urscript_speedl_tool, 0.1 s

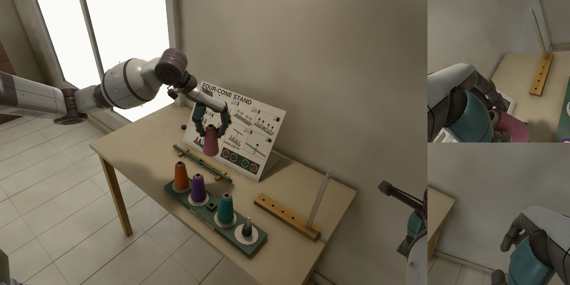R 457 547 344, 0 100 -1, 79 1 61, 20, tips 24 30 133, 25 87 135, 9 54 93. L -2 527 739, 0 100 -1, -99 0 -11, 32, tips 21 -30 153, 34 -82 154, 9 -81 154. Base. Camera 789, 1 61 79, 100 -1 0

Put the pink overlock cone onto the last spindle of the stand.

speedl(in_tool([0.000, 0.000, 0.000, 0.00, 0.00, 0.00]), a=5) # right
rq_move(211) # right
set_thumb([0.000, 0.000, 0.000]) # right
set_index([0.000, 0.000, 0.000]) # right
set_middle([0.000, 0.000, 0.000]) # right
speedl(in_tool([0.232, -0.084, -0.011, 0.00, 0.00, 0.00]), a=5) # left
rq_move(218) # left
set_thumb([0.000, 0.000, 0.000]) # left
set_index([0.000, 0.000, 0.000]) # left
set_middle([0.000, 0.000, 0.000]) # left
set_base([0.000, 0.000, 0.00])
